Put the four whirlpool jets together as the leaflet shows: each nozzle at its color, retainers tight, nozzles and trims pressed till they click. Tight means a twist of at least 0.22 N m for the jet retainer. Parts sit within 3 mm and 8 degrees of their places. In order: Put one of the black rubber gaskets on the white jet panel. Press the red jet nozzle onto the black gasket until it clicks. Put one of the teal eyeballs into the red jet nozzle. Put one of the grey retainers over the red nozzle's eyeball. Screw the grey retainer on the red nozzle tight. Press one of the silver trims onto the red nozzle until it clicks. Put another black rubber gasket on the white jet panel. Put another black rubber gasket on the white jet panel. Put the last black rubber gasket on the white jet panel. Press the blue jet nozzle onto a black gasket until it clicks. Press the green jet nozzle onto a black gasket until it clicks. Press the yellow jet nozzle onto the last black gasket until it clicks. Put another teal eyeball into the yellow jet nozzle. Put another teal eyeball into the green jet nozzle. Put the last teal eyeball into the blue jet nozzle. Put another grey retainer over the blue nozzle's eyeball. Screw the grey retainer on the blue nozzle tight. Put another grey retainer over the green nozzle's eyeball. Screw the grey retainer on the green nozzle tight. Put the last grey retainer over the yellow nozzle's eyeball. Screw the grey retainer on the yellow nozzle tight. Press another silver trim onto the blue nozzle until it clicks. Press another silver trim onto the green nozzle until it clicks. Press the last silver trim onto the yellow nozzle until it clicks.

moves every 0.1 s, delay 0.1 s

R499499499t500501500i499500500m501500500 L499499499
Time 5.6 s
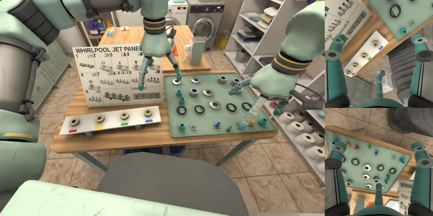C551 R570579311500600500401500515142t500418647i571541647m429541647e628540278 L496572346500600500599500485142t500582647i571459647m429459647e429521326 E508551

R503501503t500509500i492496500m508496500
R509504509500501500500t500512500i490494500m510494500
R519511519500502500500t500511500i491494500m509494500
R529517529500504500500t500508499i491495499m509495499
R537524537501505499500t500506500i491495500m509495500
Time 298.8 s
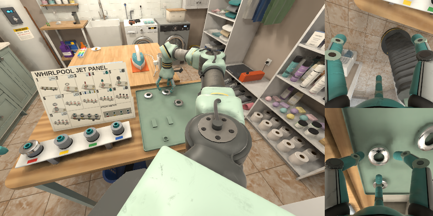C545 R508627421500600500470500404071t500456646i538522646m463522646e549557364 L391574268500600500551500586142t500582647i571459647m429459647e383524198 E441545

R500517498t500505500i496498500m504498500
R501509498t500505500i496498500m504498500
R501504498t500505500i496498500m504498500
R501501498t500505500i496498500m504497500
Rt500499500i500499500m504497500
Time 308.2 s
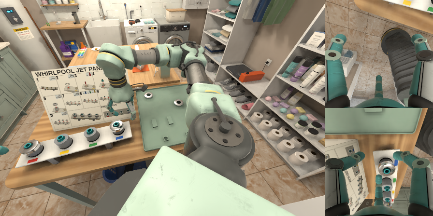C545 R464602346499600500470500405071t500457646i538521646m463522646e531551368 L391574268500600500551500586142t500582647i571459647m429459647e384524198 E441545

R554507540
R554509540
R554510541
R554512541
R554513540
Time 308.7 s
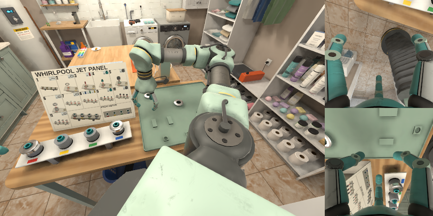C545 R486606363500600500470500404071t500457646i538521646m463522646e556552362 L391574268500600500551500586142t500582647i571459647m429459647e384524198 E441545

R554514540
R554515540
R554516540
R553516539e525501485
R551516537e520501488
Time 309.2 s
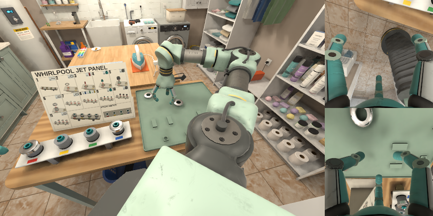C545 R507612380500600500470500404071t500457646i538521646m463522646e573552354 L391574268500600500551500586142t500582647i571459647m429459647e383524198 E441545

R547516534e515502491
R538513528e509501494
R528510520e505501497
R517505511
hold
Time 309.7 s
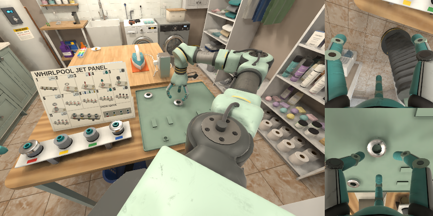C545 R525619394500600500470500404071t500457646i538521646m463522646e580552349 L390574268500600500551500586142t500582647i571459647m429459647e383524198 E441545

R503499501
hold
hold
hold
R500511498
R499524498
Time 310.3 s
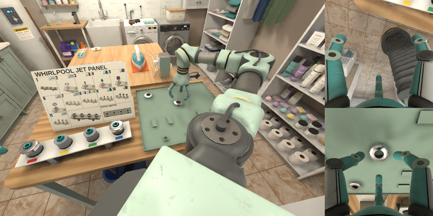C545 R527620395500600500470500404071t500457646i538521646m463522646e580552349 L390574268500600500551500586142t500582647i571459647m429459647e383524198 E441545

R499533498
R500533499t500504500i496498500m503498500
R501526499m504498500
R501517499t500504500i496498500
R500509498t500504500i496498500m504498500
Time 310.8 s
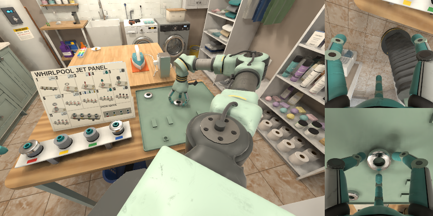C545 R527632395500600500470500404065t500460646i535520646m465520646e578553350 L391574268500600500551500586142t500582647i571459647m429459647e383524198 E441545

R500505498t500504500i496498500m504498500
Rt500504500i496498500m503498500
Rt500499500i500500501m504498500
Rt500503499i495497499m504497499
Rt500510498i487492496m512493497
Rt500517495i479488492m519489493
Rt500517495i479488492m520489493
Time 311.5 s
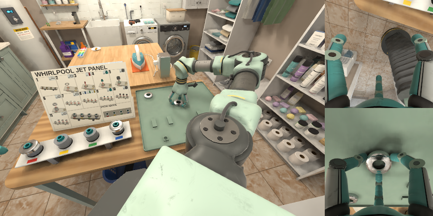C545 R527634395500600500470500404055t500464646i531518646m470518646e578553351 L391574268500600500551500586142t500582647i571459647m429459647e383524198 E441545

R501493499t500516495
R501483498m519489493
R495471495
R485460488
R471458480
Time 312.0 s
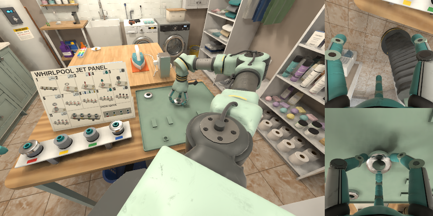C545 R525627394500600500470500404054t500465646i531518646m470518646e579553350 L391574268500600500551500586142t500582647i571459647m429459647e383524198 E441545

R458463471
R448470465
R443474461
R442477460
R442478460
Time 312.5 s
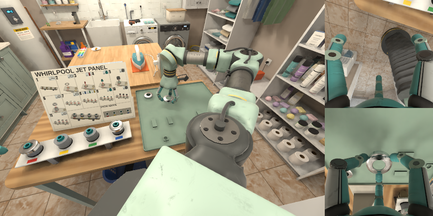C545 R508615383500600501470501404054t500465646i531518646m470518646e574552354 L390574268500600500551500586142t500582647i571459647m429459647e383524198 E441545

R442479459
R441479459e449497522 Le500500501
R440480459
R440480459
R441481459
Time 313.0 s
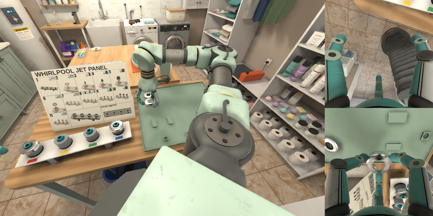C545 R483608367500600501470501405054t500465646i531518646m470518646e556553362 L391574268500600500551500586142t500582647i571459647m429459647e383524198 E441545

R441482459
R441484459
R440486458
R440490458
R439495457
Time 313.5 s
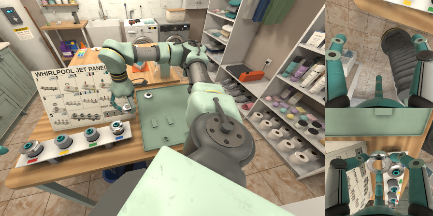C545 R459602351500600501470501404054t500465646i531517646m470518646e530550368 L391574268500600500551500586142t500582647i571459647m429459647e384524198 E441545

R439500458
R439504458
R441507459
R443509460
R451510465
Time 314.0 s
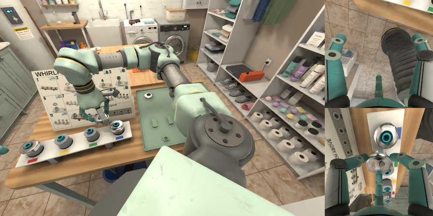C545 R434603335500600500470500404054t500465646i531517646m470518646e501551364 L391574268500600500551500586142t500582647i571459647m429459647e384524198 E441545

R461509472
R475506481
R487503489
hold
hold
